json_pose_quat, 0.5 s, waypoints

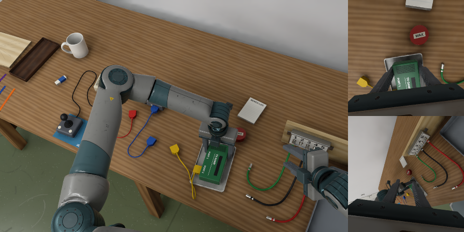R 610 -59 1060, 38 66 -65, -51 -44 -74, 44. L 602 191 819, 0 0 -100, 32 -95 0, 80. Camera 68 -187 2090, 37 41 -84, 62 -78 -10
{"right": {"position": [0.610, -0.059, 1.060], "rotation": [0.414, -0.846, 0.330, -0.062], "gripper": 0.044}, "left": {"position": [0.602, 0.191, 0.819], "rotation": [0.001, -0.987, -0.163, -0.001], "gripper": 0.080}}

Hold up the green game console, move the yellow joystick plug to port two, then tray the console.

{"right": {"rotation": [0.413, -0.846, 0.330, -0.063]}, "left": {"position": [0.602, 0.191, 0.830], "rotation": [0.001, -0.987, -0.163, 0.000], "gripper": 0.086}}
